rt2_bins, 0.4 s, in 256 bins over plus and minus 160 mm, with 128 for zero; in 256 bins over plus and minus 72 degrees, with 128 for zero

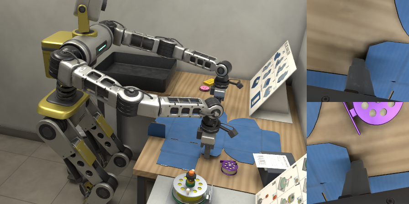R 602 -201 17, 0 3 -100, -3 -100 -3, 0. L 615 171 16, -1 -3 -100, -4 -100 3, 0. Base. Camera 625 -1218 775, -20 86 -47, 97 24 3

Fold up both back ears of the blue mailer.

0 128 144 150 133 125 128 254 127 113 150 123 124 128 255 128 128 128
